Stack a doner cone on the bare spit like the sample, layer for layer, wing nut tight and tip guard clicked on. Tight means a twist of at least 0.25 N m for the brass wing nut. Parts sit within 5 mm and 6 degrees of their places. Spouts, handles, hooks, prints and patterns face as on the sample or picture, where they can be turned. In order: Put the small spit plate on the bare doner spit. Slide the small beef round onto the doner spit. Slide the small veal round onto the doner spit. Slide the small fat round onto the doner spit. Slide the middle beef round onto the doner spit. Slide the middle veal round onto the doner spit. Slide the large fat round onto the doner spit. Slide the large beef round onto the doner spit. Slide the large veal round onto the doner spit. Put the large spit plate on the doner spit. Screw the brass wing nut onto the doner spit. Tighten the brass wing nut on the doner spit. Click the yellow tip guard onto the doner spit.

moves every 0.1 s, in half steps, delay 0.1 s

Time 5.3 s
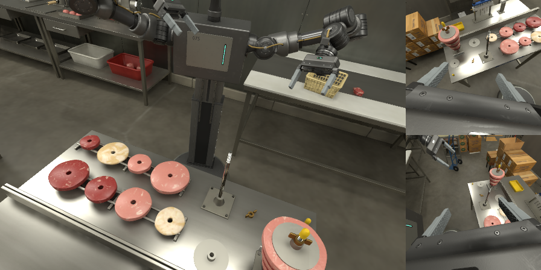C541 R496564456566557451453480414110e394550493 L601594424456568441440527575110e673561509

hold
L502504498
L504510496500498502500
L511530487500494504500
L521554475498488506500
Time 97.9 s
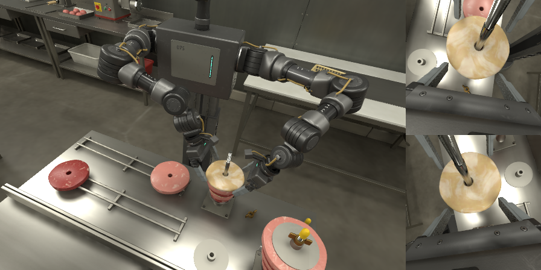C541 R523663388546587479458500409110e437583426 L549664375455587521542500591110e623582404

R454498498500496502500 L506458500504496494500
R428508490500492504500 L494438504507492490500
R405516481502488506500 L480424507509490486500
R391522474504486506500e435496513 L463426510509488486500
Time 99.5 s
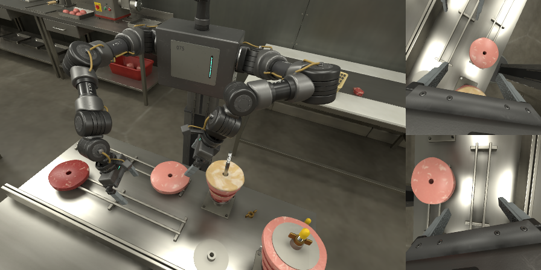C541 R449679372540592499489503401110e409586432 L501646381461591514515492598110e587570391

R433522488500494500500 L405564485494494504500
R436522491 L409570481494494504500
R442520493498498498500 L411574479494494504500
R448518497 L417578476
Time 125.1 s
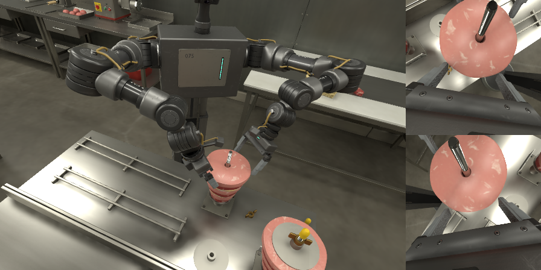C541 R519653375540590518539501408109e435570385 L553653389460590483461500592110e634579430

hold
hold
R498498500
R496496498 L502498502
R492494496 L508494502
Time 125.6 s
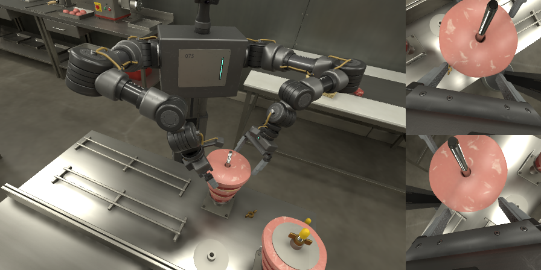C541 R519653375541590518539501408109e435570385 L553653389460590483461500592110e634580430

R488494493 L512492505
R479502483500508500500 L518496505
R470514466500516498500 L522504503
R465536444500526496500 L526518497
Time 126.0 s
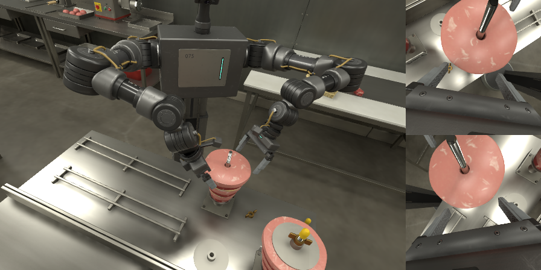C541 R517653373541590517538501407109e433570386 L555652390459590483461500592110e636579432

R470554426500534496460 L528530491
R484568417500540494460 L533536488
R503572414498542492460e503558490 L537536488
R522572417496540492460e519560489 L537536488
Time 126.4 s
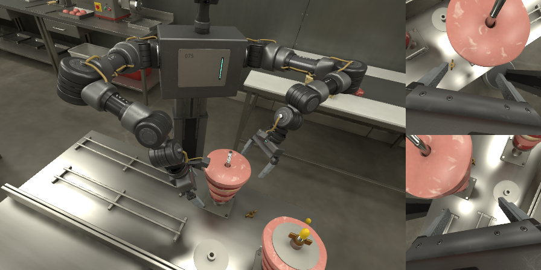C541 R511662359546588508516500401107e427579385 L561658389460590483461500592110e640583435

R534572420496542492460 L537536488
R544572424496542492472 L537538486
R546570428496542492500 L535538486
R546568432498542492500 L535540484e506518506
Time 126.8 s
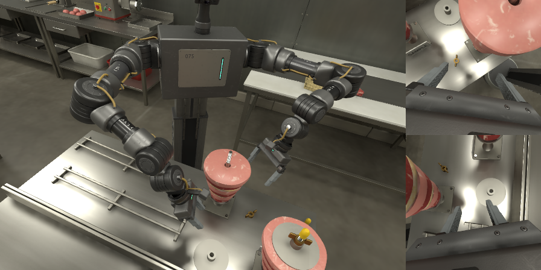C541 R516677343551586492487499401050e434593382 L569665386459590483461500592110e642588437

R543562438498540492500 L535540486e508514506
R539552448498536494500 L531534490
R530542462500528494500 L524528493
R519524475500518496500 L514516497
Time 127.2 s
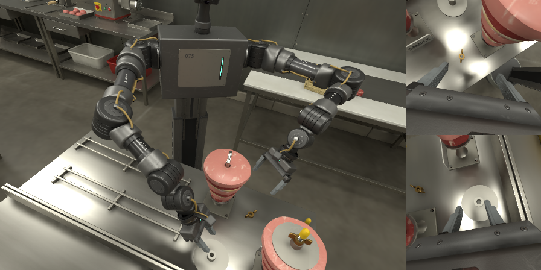C541 R524691330551583478460500408050e445606382 L576673383459590483461500592110e644591438

R509512486498510498500 L508508498
hold
L500500500
R502498500
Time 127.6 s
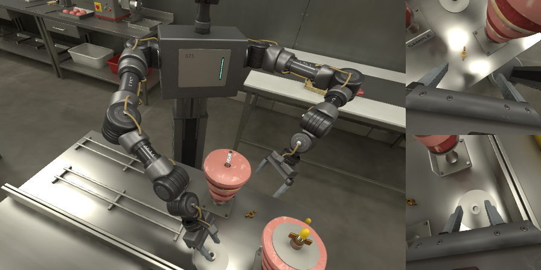C541 R527694326550582473452500412050e449610383 L578676382459590483461500592110e644593439

L500500500
hold
hold
hold
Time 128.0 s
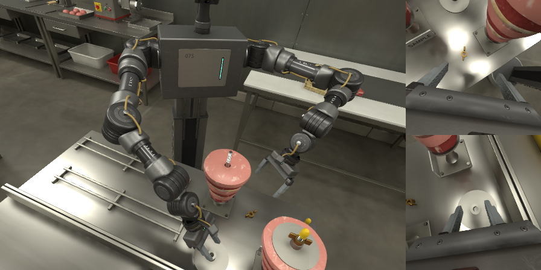C541 R527694326550582473452500412050e449610383 L578676382459590483461500592110e644593439

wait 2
R500506500
R500516500500502500491
R498534500
R498546500
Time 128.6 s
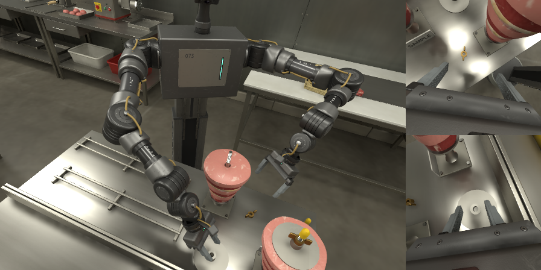C541 R527695326550582473452500412048e450611383 L578676382460590483461500592110e644593439

R498548502
R500540500
R500526500
R500512500
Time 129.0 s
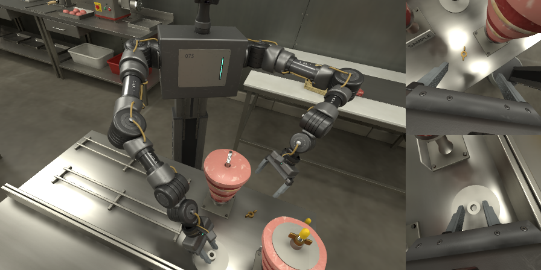C541 R527704326550582473452500412041e453617385 L578676382460590483461500592110e644593439

hold
R500500502
R500500500500500500460
R500500500
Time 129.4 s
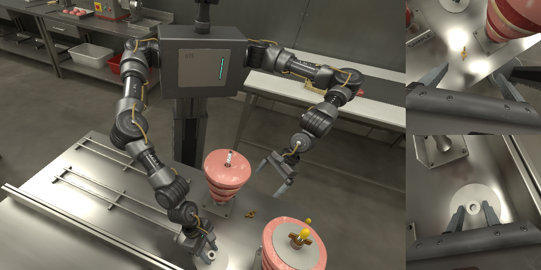C541 R527706326550582473452500412041e453619385 L578676382460590483461500592110e644593439

hold
hold
hold
hold
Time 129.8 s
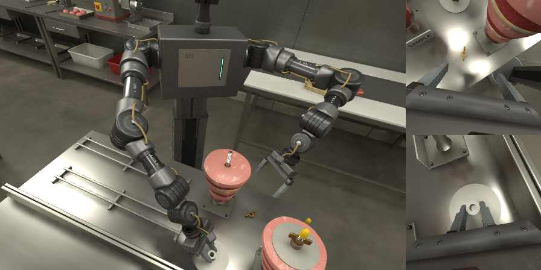C541 R527706326550582473452500412029e453619385 L578676382460590483461500592110e644593439

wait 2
R500496500
R500490500
R500474500
R498460502
R492444506500498500500
